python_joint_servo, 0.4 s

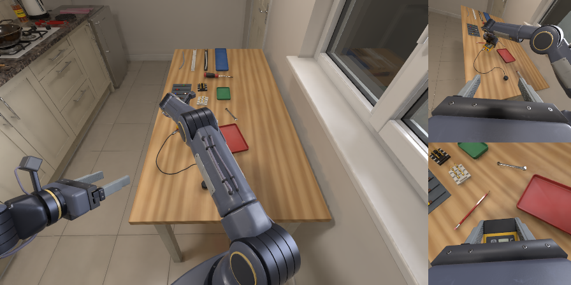R joints 7 72 -19 36 140 -57 85, 696 -466 75, 14 -57 -81, -98 -20 -3, 65. L joints -19 13 -1 122 70 30 87, 417 -32 314, 32 -81 -48, -82 -49 28, 85. Torso joints 535. Camera 36 -51 748, 53 -43 -73, -63 -78 0
right.servo_j([0.128, 1.253, -0.338, 0.627, 2.444, -1.003, 1.477])
right.gripper.move(0.065)
left.servo_j([-0.338, 0.223, -0.012, 2.123, 1.213, 0.519, 1.513])
left.gripper.move(0.085)
torso.move(0.535)

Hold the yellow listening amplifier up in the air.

right.servo_j([0.209, 0.934, -0.131, 1.083, 2.472, -0.810, 1.503])
right.gripper.move(0.055)
left.servo_j([-0.550, 0.480, -0.049, 1.860, 0.922, 0.431, 1.703])
left.gripper.move(0.060)
